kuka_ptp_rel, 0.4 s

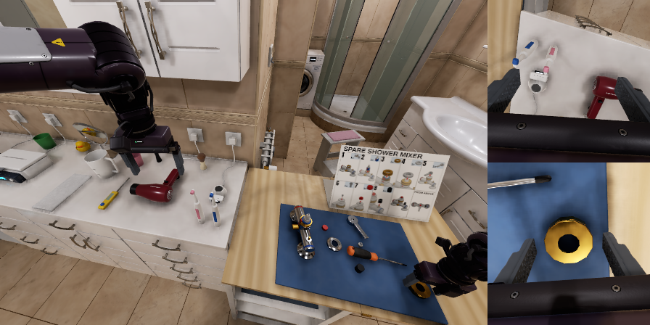R joints 87 88 -128 82 -50 5 -78, 309 -588 35, -1 0 -100, -28 -96 0, 76. L joints 143 35 -133 100 -76 39 144, 486 224 401, 0 0 -100, 0 100 0, 110. Torso joints 834. Base. Camera 139 -3 733, 75 0 -66, 0 -100 0

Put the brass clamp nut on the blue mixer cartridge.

R: PTP_REL {A1 -1.46, A2 -1.32, A3 -0.82, A4 -0.89, A5 2.25, A6 0.71, A7 0.88}
L: PTP_REL {A1 0.08, A2 0.09, A3 0.02, A4 0.13, A5 -0.02, A6 -0.02, A7 0.04}
